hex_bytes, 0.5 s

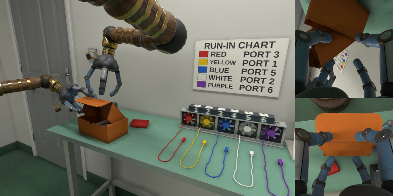R -223 191 853, -17 95 -25, -19 22 96, 77, tips 0 -48 179, 48 0 179, 0 48 179, -47 0 179. L -322 286 950, 89 43 -18, -30 82 48, 80, tips 0 51 179, 51 0 178, 0 -49 178, -51 0 179. Base. Camera 416, 0 25 97, 100 0 0

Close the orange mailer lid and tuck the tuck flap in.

8347C1A1473D73881C9B68008008008008008008008008008008008007FF8057FD8008008009988008008007F680280C8007F2807800800800800800800
